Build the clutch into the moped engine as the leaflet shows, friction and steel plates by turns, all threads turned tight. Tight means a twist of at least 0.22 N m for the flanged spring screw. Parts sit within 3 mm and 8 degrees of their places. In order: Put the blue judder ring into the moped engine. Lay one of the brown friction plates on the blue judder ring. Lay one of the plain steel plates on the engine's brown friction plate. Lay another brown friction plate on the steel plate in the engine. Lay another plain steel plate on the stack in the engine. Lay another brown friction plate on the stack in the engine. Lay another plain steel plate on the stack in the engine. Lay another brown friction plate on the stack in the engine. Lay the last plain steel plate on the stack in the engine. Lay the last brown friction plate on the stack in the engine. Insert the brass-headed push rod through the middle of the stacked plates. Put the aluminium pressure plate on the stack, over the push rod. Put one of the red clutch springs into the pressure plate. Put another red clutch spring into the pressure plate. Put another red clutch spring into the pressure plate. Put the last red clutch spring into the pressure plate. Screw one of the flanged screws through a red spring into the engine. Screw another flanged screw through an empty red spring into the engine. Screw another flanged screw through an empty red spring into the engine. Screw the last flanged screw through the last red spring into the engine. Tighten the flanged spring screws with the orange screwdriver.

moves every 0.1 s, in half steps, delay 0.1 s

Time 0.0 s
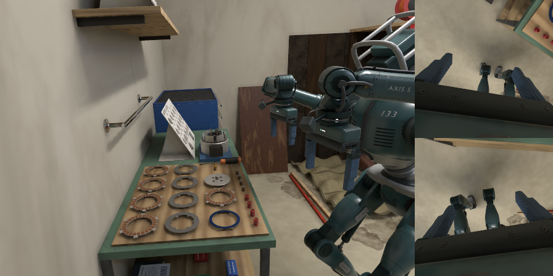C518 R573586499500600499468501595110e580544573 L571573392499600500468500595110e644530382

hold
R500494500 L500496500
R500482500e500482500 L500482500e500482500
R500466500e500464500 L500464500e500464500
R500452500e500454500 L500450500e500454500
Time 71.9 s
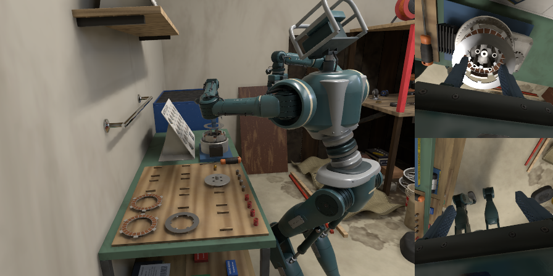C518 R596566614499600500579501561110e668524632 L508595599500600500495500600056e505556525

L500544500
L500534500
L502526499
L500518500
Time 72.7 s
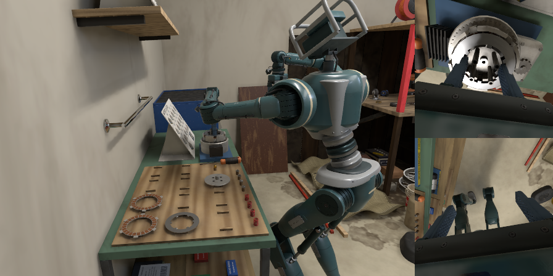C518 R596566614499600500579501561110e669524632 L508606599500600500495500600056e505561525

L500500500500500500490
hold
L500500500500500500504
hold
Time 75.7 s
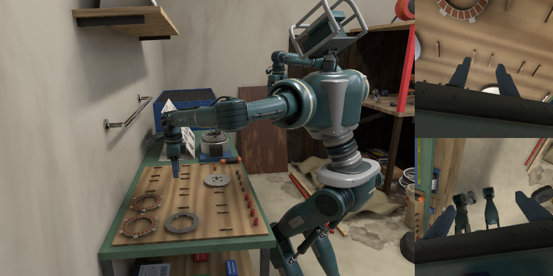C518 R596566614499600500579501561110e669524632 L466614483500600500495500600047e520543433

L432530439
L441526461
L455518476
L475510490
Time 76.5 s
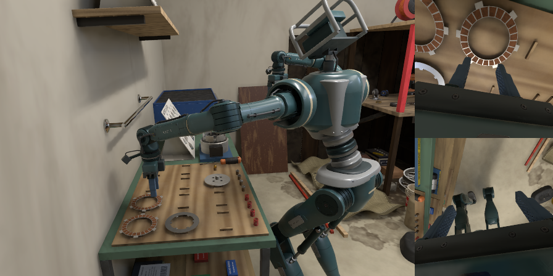C518 R596566614499600500579501561110e669524632 L451620470500600500495500600047e515546437

L479514501
L462526500
L458536500
L467538499
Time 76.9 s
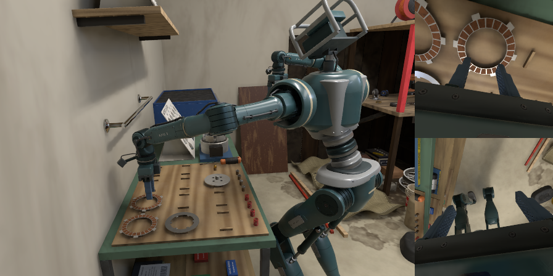C518 R596566614499600500579501561110e668524632 L444625470500600500495500600047e511549442

L480532498
L492524498
L498514501
hold
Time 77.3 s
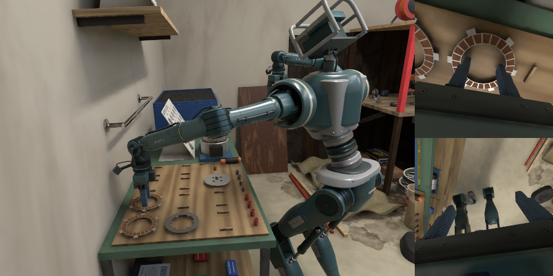C518 R596566614499600500579501561110e668524632 L441630469500600500495500600047e509552446

hold
hold
L500498500500500500515
hold
hold
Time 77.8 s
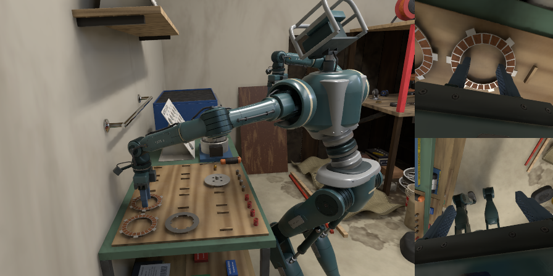C518 R596566614499600500579501561110e669524632 L441631470500600500495500600057e509552446

hold
L500498500
L503484501
L511466503
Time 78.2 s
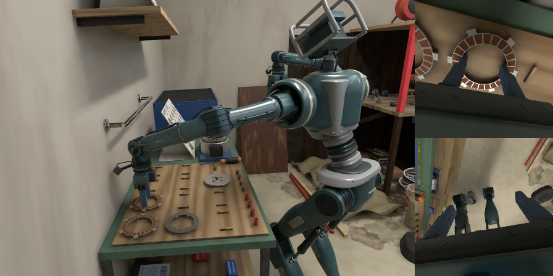C518 R596566614499600500579501561110e669524632 L442629470500600500495500600059e509551445

L539458509
L566456520
L586452541
L591450564e535480462
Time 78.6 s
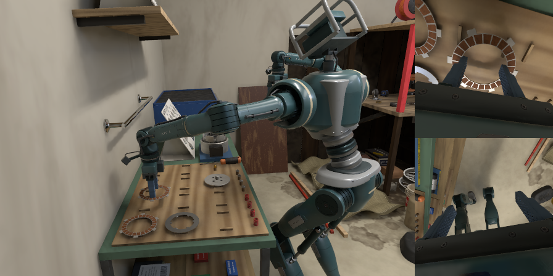C518 R596566614499600500579501561110e668524632 L452621473499600500495500600059e514547439

L576454589
L558458610
L545464623
L540464626
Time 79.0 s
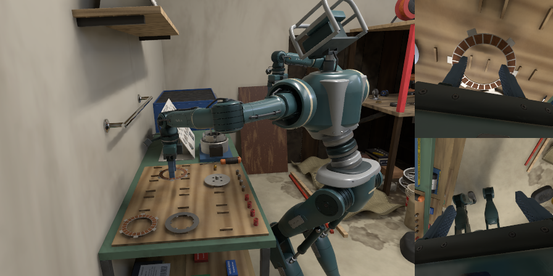C518 R596566614499600500579501561110e668524632 L468611496499600500495500600059e514546438

L540464626
L540464626
L537464625
L537464625
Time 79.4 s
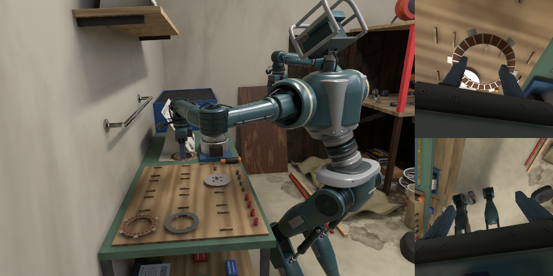C518 R596566614499600500579501561110e668524632 L476603523500600500495500600059e504552453

L538464627
L540466626e466508608
L543470624e474502615
L546474624
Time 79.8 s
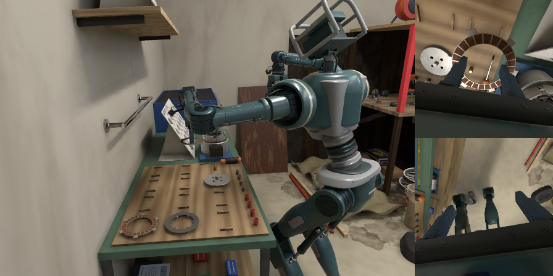C518 R596566614499600500579501561110e668524632 L483596546500600499495501600059e498555471

L551484624
L555492623
L558498621
L561500618
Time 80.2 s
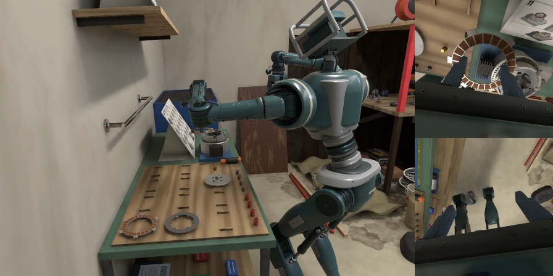C518 R596566614499600500579500561110e668524632 L496593576500600499495501600059e497556503

L557500608
L550502596e532490590
L535508572
L524514546
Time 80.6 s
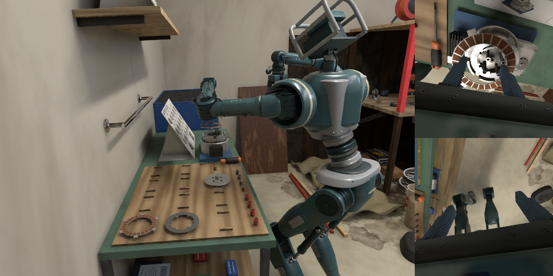C518 R596566614499600500579501561110e668524632 L507593596500600499495501600059e504555523

L511512521
L503506508
hold
hold
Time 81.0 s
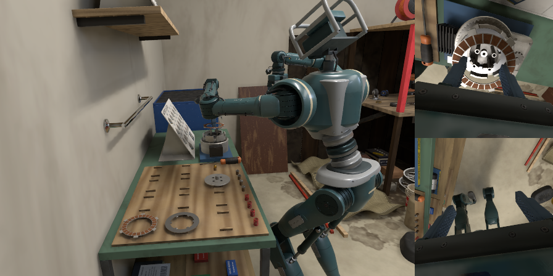C518 R596566614499600500579501561110e668524633 L508595599500600499495501600059e505556526

L499520498
L497538499
L497542499
L500534500
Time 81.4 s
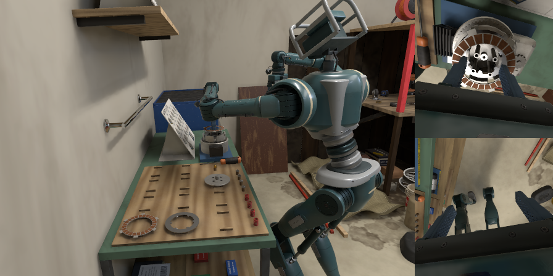C518 R596566614499600500579501561110e669524633 L508600599500600500495500600059e505558525

L502528499
L500520500
hold
hold
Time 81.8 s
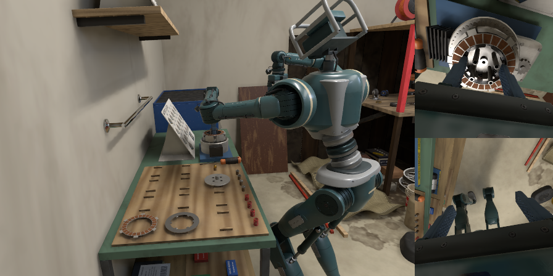C518 R596566614499600500579501561110e669524633 L508606599500600500495500600059e505561525

hold
L500500500500500500490
L500500500500500500490
hold
L500500500500500500503
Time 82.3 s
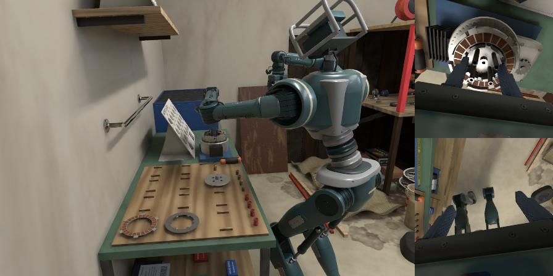C518 R596566614499600500579501561110e669524633 L508606599500600500495500600049e505561525

hold
hold
hold
hold
L500470500500500500491
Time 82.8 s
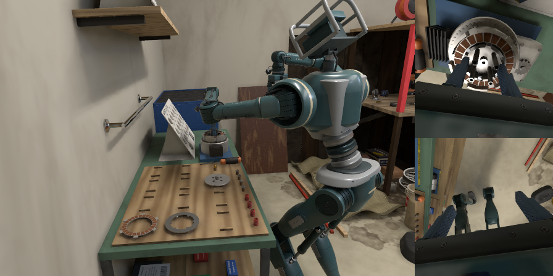C518 R596566614499600500579501561110e669524633 L508606599500600500495500600053e505561525

L499440494
L494440459
L486460420e465488425
L477482390e460494393
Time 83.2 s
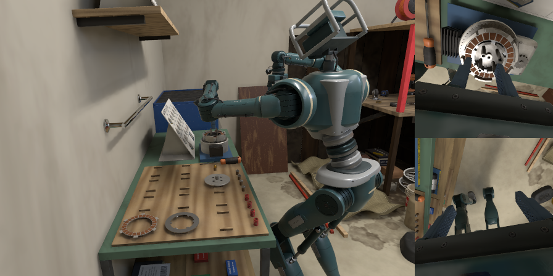C518 R596566615499600500579501561110e669524633 L507596593500600500495500600044e504557522

L474496375
L475506368
L476512367
L476516367
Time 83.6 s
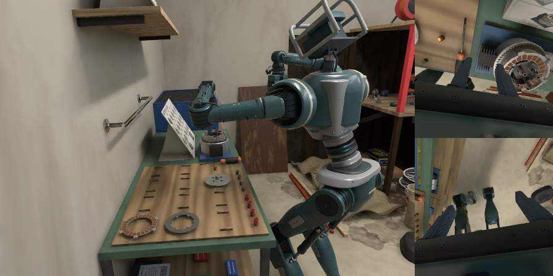C518 R596566614499600500579501561110e669524632 L501595563499600500495500600044e496558490

L476520369
L476522369
L476524369
L476524369
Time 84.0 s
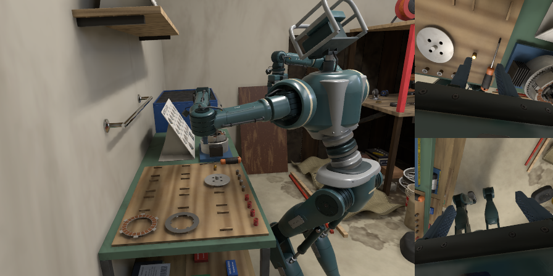C518 R596566614499600500579501561110e669524632 L496600536500600500495500600044e501555461

L477522371
L477522371
L476522369
L477522371e580456416
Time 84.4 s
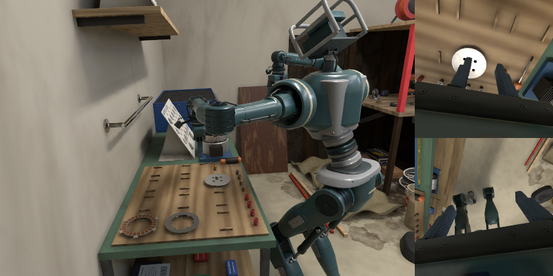C518 R596566614499600500579501561110e669524632 L491605508500600500495500600044e515545437

L475522372e579462430
L475522372e580464439
L476524369e574468452
L477524371e567478461
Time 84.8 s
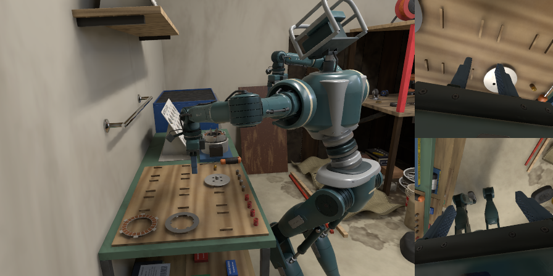C518 R596566614499600500579501561110e669524632 L486610480500600500495500600044e532537424

L477522371
L477522371
L476522374
L478520384
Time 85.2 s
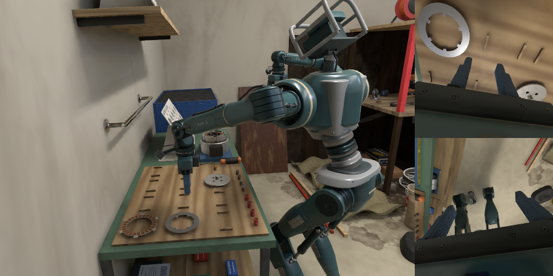C518 R596566614499600500579501561110e669524632 L481614456500600500495500600044e541535420

L482518398
L488524427
L492526456
L495518480
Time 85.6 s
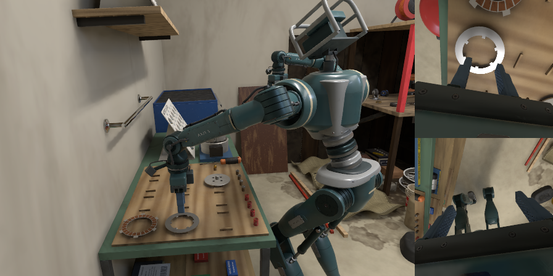C518 R596566614499600500579501561110e669524632 L478619438500600500495500600044e544535418

hold
L500500500500502500500
L500500500
hold
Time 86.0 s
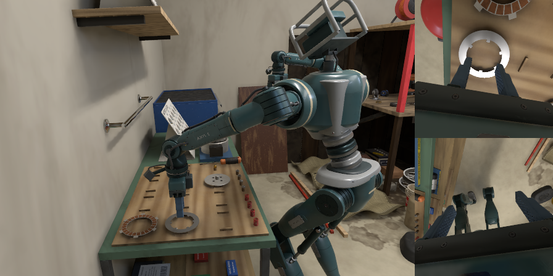C518 R596566614499600500579501561110e669524632 L477621436500600500496500600044e544535418

L500504500
L501518502
L501534502
L501540502e489516502
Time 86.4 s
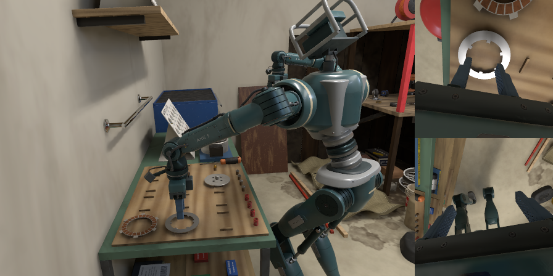C518 R596566614499600500579501561110e668524632 L478625436500600500496500600044e543536418

L500534500
L500526500
L500520500
hold
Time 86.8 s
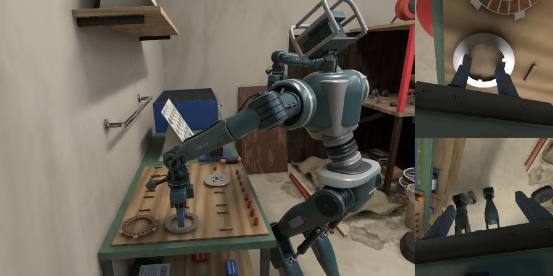C518 R596566614499600500579501561110e668524632 L478631436500600500496500600044e541539419

L500502500
hold
hold
L500500500500500500516
hold
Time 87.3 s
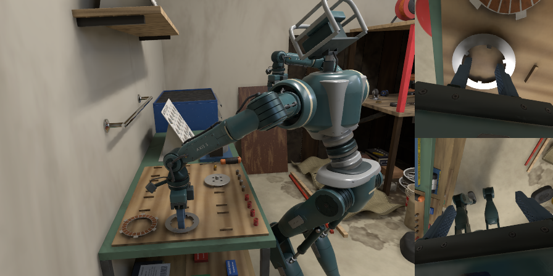C518 R596566614499600500579501561110e668524632 L478631436500600500496500600044e541539419

hold
hold
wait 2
L500492500
L500476500
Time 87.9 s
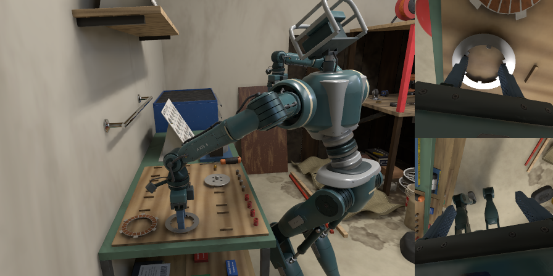C518 R596566614499600500579501561110e668524632 L478631436500600500496500600056e541539419

L501456506
L504436518
L509432546
L513440579
